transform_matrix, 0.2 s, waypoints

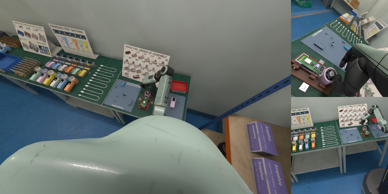R 581 166 902, 0 0 -100, -1 100 0, 14, tips 23 32 128, 24 78 130, 8 52 90, -13 48 80. Base. Head 19 60. Camera 93 21 1649, 47 16 -87, 32 -95 0
matrix: -1.000 -0.010 0.002 0.581 -0.010 1.000 -0.002 0.166 -0.001 -0.002 -1.000 0.902; gripper: 0.014; thumb: 0.023 0.032 0.128; index: 0.024 0.078 0.130; middle: 0.008 0.052 0.090; ring: -0.013 0.048 0.080
base: 0.000 0.000 0.000
head: 0.327 1.047

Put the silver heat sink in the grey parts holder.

matrix: -1.000 -0.009 0.001 0.573 -0.009 1.000 -0.002 0.165 -0.001 -0.002 -1.000 0.876; gripper: 0.013; thumb: 0.023 0.034 0.129; index: 0.023 0.079 0.130; middle: 0.008 0.053 0.090; ring: -0.013 0.049 0.080
base: 0.000 0.000 -0.001
head: 0.324 1.047
